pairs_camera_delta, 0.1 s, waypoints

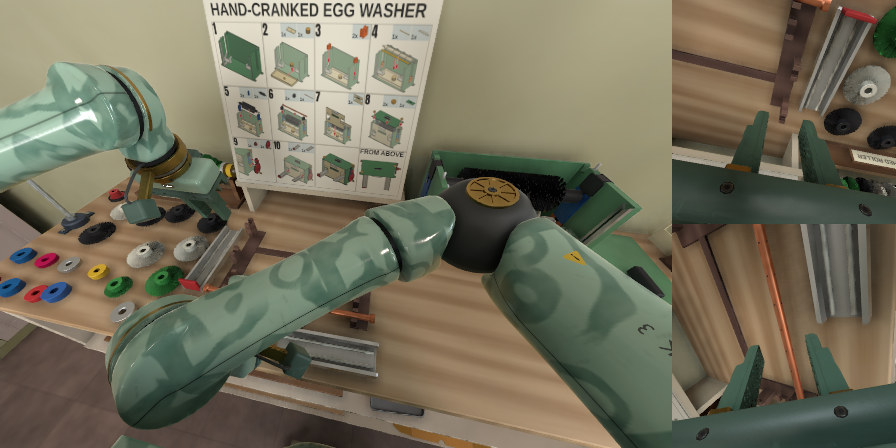R -107 145 385, 10 20 98, -15 97 -18, 42. L -229 -23 423, 5 48 87, -98 -13 13, 31. Base. Head 11 45. Camera 455, 0 -71 -71

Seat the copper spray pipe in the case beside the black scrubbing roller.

R: position x=+2 y=+4 z=+24 rotation rx=+0.0 ry=-0.1 rz=+0.0 | L: position x=+0 y=+0 z=+0 | base forward=+0 left=+1 turn_left=+0.0 | head pan=-0.2 tilt=+0.1
